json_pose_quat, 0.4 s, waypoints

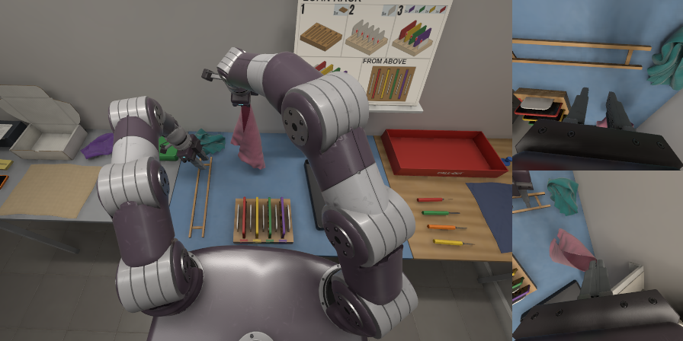R 586 88 1202, 58 1 -82, 82 0 58, 1. L 516 261 923, 0 -37 -93, 100 -4 2, 34. Base. Head 5 57. Camera 13 8 1676, 54 4 -84, 8 -100 0
{"right": {"position": [0.586, 0.088, 1.202], "rotation": [0.213, 0.672, 0.676, 0.216], "gripper": 0.001}, "left": {"position": [0.516, 0.261, 0.923], "rotation": [0.138, 0.708, 0.680, -0.130], "gripper": 0.034}, "base": [0.000, 0.000, 0.000], "head": [0.080, 0.998]}

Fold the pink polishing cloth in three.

{"right": {"position": [0.586, 0.088, 1.203], "rotation": [0.214, 0.671, 0.676, 0.217], "gripper": 0.000}, "head": [0.081, 0.998]}
